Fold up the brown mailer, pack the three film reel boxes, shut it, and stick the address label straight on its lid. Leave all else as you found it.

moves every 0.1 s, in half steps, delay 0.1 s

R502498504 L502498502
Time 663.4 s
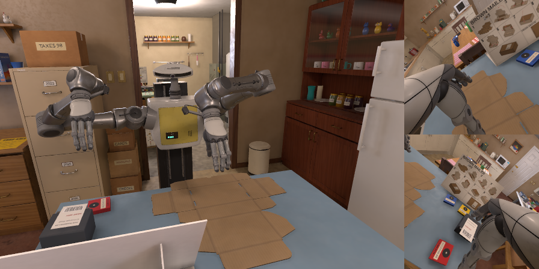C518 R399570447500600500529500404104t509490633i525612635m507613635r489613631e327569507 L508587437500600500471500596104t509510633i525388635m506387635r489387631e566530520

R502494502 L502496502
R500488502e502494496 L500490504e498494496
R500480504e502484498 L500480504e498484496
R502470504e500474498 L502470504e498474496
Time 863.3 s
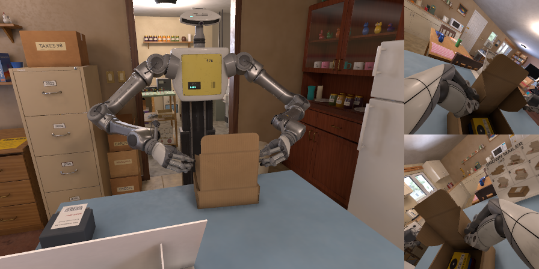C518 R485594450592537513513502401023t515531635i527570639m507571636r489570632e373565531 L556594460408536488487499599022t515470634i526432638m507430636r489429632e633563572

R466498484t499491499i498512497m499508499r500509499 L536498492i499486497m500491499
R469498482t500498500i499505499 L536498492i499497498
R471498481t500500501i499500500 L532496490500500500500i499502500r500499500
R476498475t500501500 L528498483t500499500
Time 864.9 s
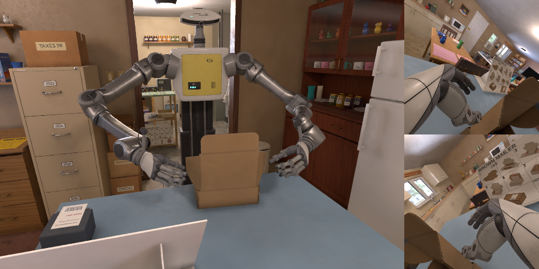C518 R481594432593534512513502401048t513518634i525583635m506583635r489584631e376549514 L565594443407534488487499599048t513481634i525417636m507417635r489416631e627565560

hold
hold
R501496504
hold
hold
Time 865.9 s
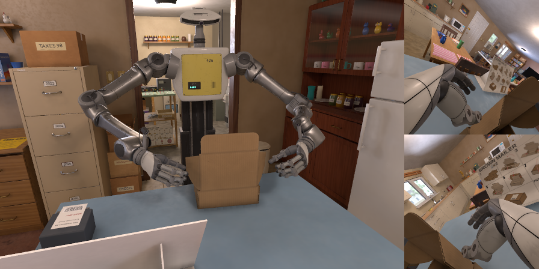C518 R483594433593534512513502401048t513518634i525583635m506583635r489584631e376551515 L564594443407534489488499599048t513481634i525417636m507417635r489416631e627564560

R529498532500502500500 L460498519e502498498
R528498536 L463496526498500500500e507494505
R530498534 L461496525
R533498528 L462498520
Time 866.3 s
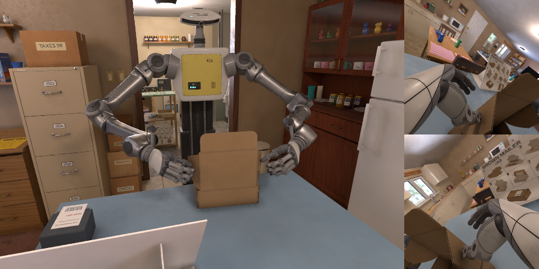C518 R489594439593535512512502401048t513519634i525583635m506583635r489584631e379564522 L556594447407535489488499599048t513481634i525417636m507417635r489416631e629563560

R521498516 L474498511
hold
Lt500501500
R502498502t500500501
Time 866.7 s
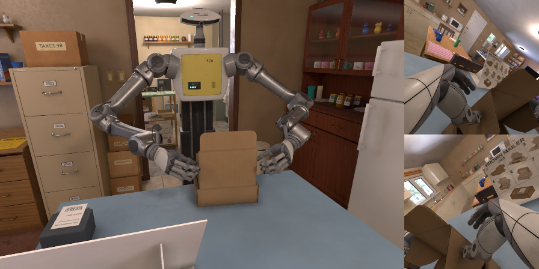C518 R491594441593535512512502401048t513519634i525583635m506583635r489584631e380567524 L553594448407535489488499599048t513481634i525417636m507417635r489416631e629563560

Rt500501501i500498500m500498500r500498500 Lt500498500i500503500m500502500r500502500
R505498505t501505500i500495500m500494500r500494500 L495498505t501495500i500506500m500506500r500506500
R511498508t501508500i500492500m500491500r500491500 L487498506t501491500i500509500m500509500r500509500
R526498511t502510500i500490500m500490500r500490500 L471498505t502489500i500510500m500511500r500510500
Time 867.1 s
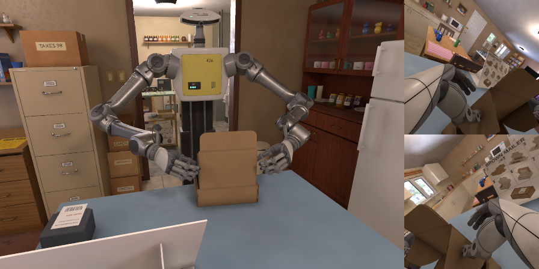C518 R492594442593535512512502401039t514522634i525578635m506577635r489578631e381568524 L552594449407535489488499599038t514477634i525423636m507423636r489422631e629563560

R541498511t502511500i500489500m500489500r500490500 L457498500t502490500i500511500m500511500r500511500
R546500506t502511500i500490500m500495500r500495500 L456498494t502490500i500506500m500506500r500505500
R538500501t500499500i500495500m500495500r500495500 L463500491t500503500i500506500m500505500r500505500
R529498497t500498500i500500499m500499500r500494500 L473500491t500499499i499503499m500501499r500506500
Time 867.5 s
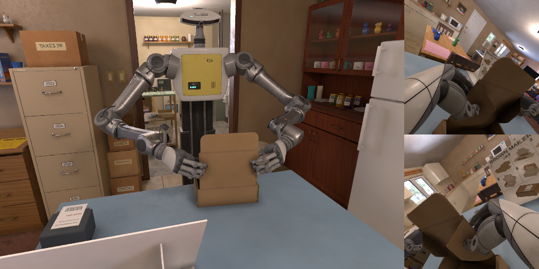C518 R501594442593534512512502401020t515531634i525567636m506567636r489568631e388574525 L543594447407535489488499599020t515469634i525433636m507433636r489432632e624568559

R521498498t500505498i499497499m500498499r500494500 L479498492t500497498i499504498m500501499
R519498497t501507498 L483498493t501490498i499504499m500502499r500505500
R515498497t501508498m500498499 L487498494t500491498m500503499
R513498496t500506499i500497499r500498499 L489498494t500492498i500503499
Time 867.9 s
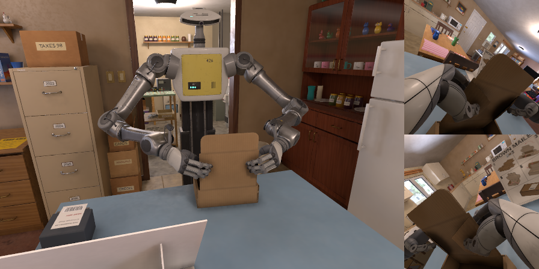C518 R504594441593535512512502401015t516535633i524565635m506566635r489564632e391576524 L541594446407535489488499599012t516464633i524436635m507435634r489437632e621570557

R511498498t500506499i500496499m500498500r500498499 L489496494t499494499i500504499m500502500r500503499
R511498498t500505499i500496499m500498500r500498499 L491496494t499494499i500505499m500502500r500504498
R509498497t499506499i500495499m500498500r500499500 L493498495t499494499i500505499
R504498499t499507498m500497499 Lt499492497i499506498m500503499
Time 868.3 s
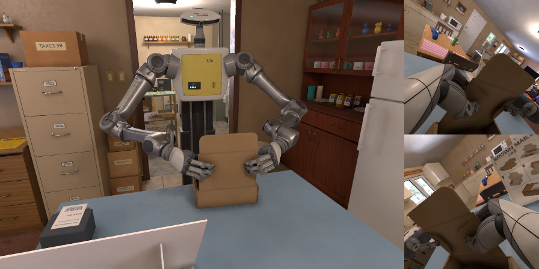C518 R506594440593534512512502401007t517539633i525562634m506563634r489562631e393577522 L539594444407534489488499599006t517460632i525439634m507438634r489440631e620571556

R501498504496500499500t499508498i499495499m500497499 L495498503496500499500t499491497m500503499
R499500516484500497500t499509497i499494498m500497499r500499500 L495498517484500499500t499490497i499506498m500503499
R499500530470500497500t499510497i499493497m500497499 L495500530472500497500t498489497
R498502536464500496500t499511496i499492497m500496499r500498499 L494502535466500496500t498490497
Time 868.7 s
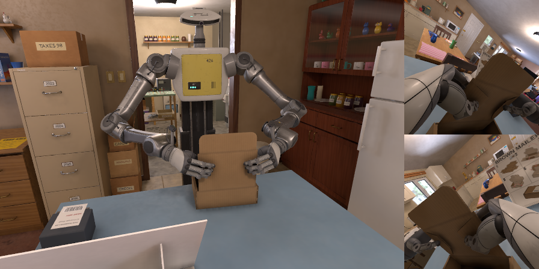C518 R505594443594535507512487401006t517540632i524561634m506562634r489561631e394580527 L539595447407534485488513598004t517459632i524439634m507439634r489440630e620572559

R498506536464500496500t499510497m500497499 L494504535464500496500t498492498
R498510534465500494500t499509497i499493498r500499500 L492508533464500496500t497495499i500504499r500501500
R498512532465500494500t498508498 L492510531464500496500t497497499i500503499m500501500
R498514532464500496500t498506498i499494498m500498499 L494514531464500496500t496499500i500502500
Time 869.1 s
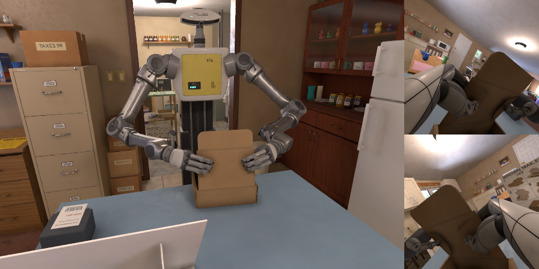C518 R504595449595532499511465407005t517540632i524562635m506561634r489561631e395587537 L538596453408533476489535593005t517460633i525438635m507439634r489440631e623571563

R498518532464500496500t498504499i500496499m500499500 L492516531464500498500t497501500i500501500r500499500
R501520531464500496500t497503499 L492518531464502496500t497502500m499500500
R499522528464498496500t497502500i500497499 L495520530464502496500t498502500i500501500
R499524528464498496500t497501500 L495522528466500496500t498502501m500499501r500499501
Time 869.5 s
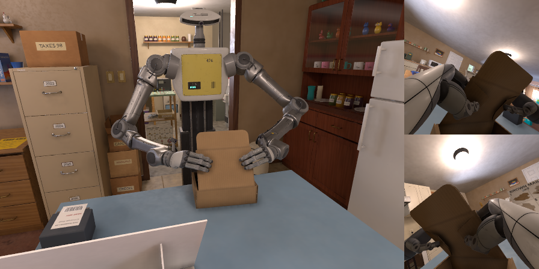C518 R504598454596528491510442419007t517539633i525562635m507562635r489561631e397591544 L538599459409528469491559580009t516463633i525437635m506438634r489439631e624570562

R499526526464500496500t497500500i499498500m500499500 L495524526466500498500t498500500
R500526524464500496500t497500500i499499500m500501500e526516513 L496524524464502496500t498499500
R500526522468500496500t498499500r500501500e525514507 L494524521466502496500t499499499r500501500
R501516514480498496500t498498500i500499499 L496514513480500498500t499499500
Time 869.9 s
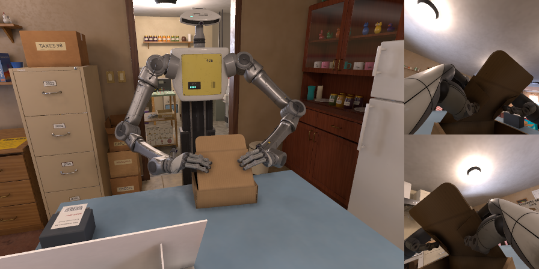C518 R503604459596522484507422437010t516537634i524563635m507563635r489561631e401594547 L537604463410522462493578562012t516465634i525436636m507437635r489439632e620574562

Rt498498500 Lt499500500i499501500
R500500502t499500500 Lt499500500
Rt499505499i500496499m500499500 Lt499500500
Rt500509497i499494498m500498499 Li500501499
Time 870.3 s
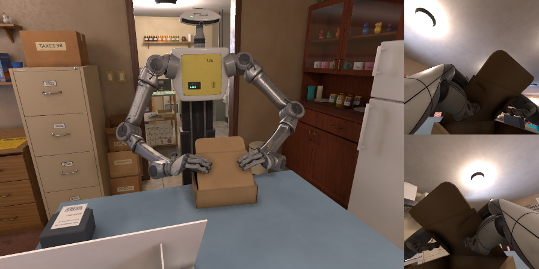C518 R503604459597521485507422438010t516537634i525563635m507563635r489562631e401594547 L537604464410521462492579561013t516466634i525436636m507437635r489439632e620574562

Rt499507498i499495499
Rt499504499
Rt498503500i499495499m500498500
R496498501t499501500i500498499m500499500 L502500500
R492498501i500500499m500500499 L506498501t500499500i500500501
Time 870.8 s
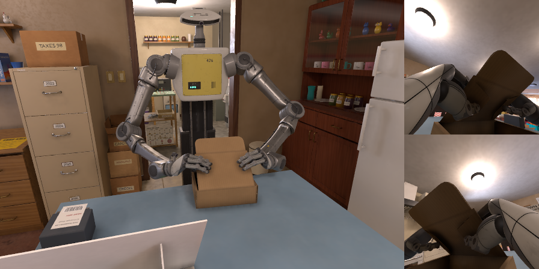C518 R503604459597521485507422438007t517539633i524562635m507562635r489562631e401594547 L537604464410521462493579561013t516466634i525436635m507437635r489439632e620574562

R485494495502500500500t500500499i500501499m500501499r500501500 L516494499502500500500t500501500i500499500m500499500r500499500
R473490491510500502500t500500499m500501500 L527490497510500502500m500499500r500499500
R464488487514500502500t500499499i499500500m500501500r500502500 L535486496516500501500t500501500i500499500m500499500r500499500
R459486489516500501500i500499500m500501500r500502500 L539484497516500501500i500500499m500499500r500498500
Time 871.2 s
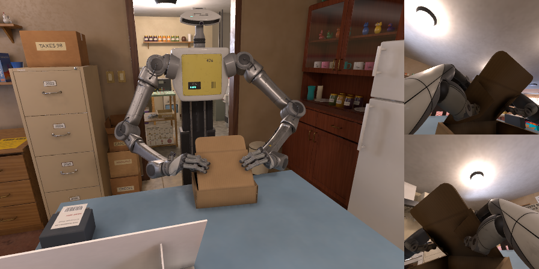C518 R499603457596523486508425434013t516536633i525566635m507565635r489563631e397592546 L542603463410523463492575566018t515469635i525434636m507435636r488437632e623571563

R460486487516502501500t499496500i500503500m500505500r500505500 L541486497516500501500t499504499i500496499m500495499r500495500
R460486487516502501500t498490501i500509500m500511500r500510500 L541488497516500503500t499507499i499491499m500490499r500491499
R456488484516500503500t497485500i500513499m500513500r500514500 L545488496516500503500t499509500i499488500m500488500r500491499
R454488484516500503500t497482500i500516499m500512500r500514500 L545488496516500503500t498510500i500489500m500488500r500490500
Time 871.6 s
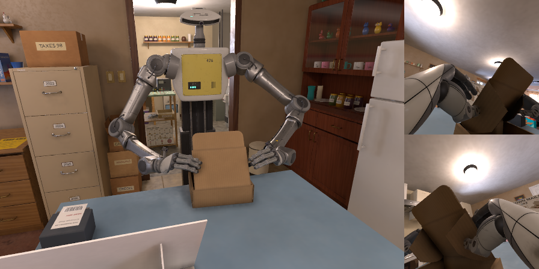C518 R491600455596525488508433426028t515529634i525573636m507573635r489571631e389587545 L550601462409525466491567574030t515474634i525427635m507428635r488431631e629565564

R452488483516500501500t499491500i500510499 L548488494516500501500i500493500m500492500r500488500
R452488485516500501500t500499500i500502500 L550488495516500501500t500503500
R452488483516500503500i500497501 L551488497516500501500
R452492485516500503500 L549490497516500503500
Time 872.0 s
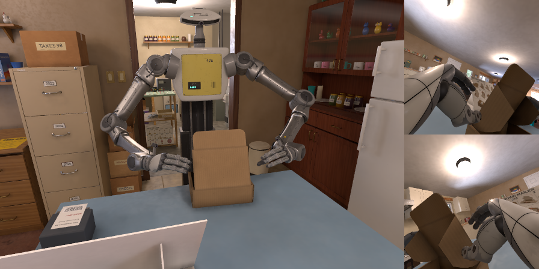C518 R480598450596528492510444418048t513519633i525583635m507582635r489582631e381580543 L562599460409529470490556582047t513481634i525418635m507418635r488417631e634557564

R463494489512500502500 L537492499512500502500
R482496497506500501500t500500501 L518496501
hold
hold
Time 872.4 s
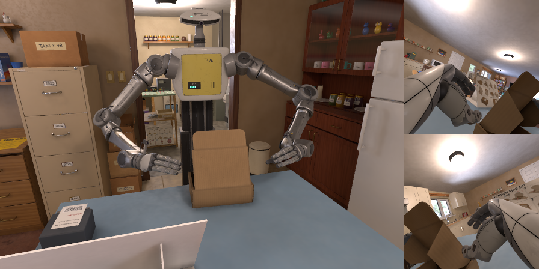C518 R475598449595529494510449415047t513519634i525582636m507582635r489582631e377576542 L567598460409529471490552585047t513481634i525418635m507418635r488417631e636553564

hold
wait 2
L496500501
hold
hold
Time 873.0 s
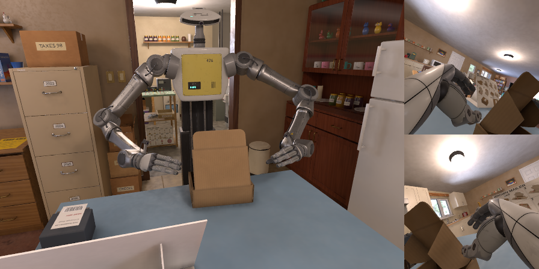C518 R475598449595529494510449415047t513519634i525582636m507582635r489582631e377576542 L566598460409529471490552585047t513481634i525418635m507418635r488417631e636554564

hold
R492464511500506510500t501504500i500496500m500497501r500497500 L497496495500510488500
R485432518498510520500t501506500i500494500m500496501r500495500 L492494488498518475500
R480416523498512524500i500494500m500495500 L490492486495522469500
